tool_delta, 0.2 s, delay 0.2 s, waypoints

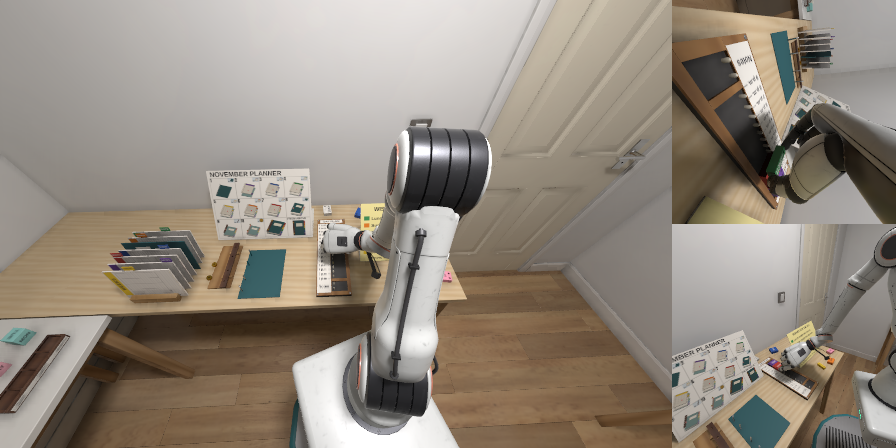R 4 724 581, -2 72 70, -100 0 -4, 34, tips 21 28 177, 21 103 178, 9 64 89, -14 60 80, -31 59 72. Base. Camera 782, 0 73 69, 100 0 0

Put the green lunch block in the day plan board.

R503498504498497499484t500505499i501493499m500500502r500500500l501499501 B500500500
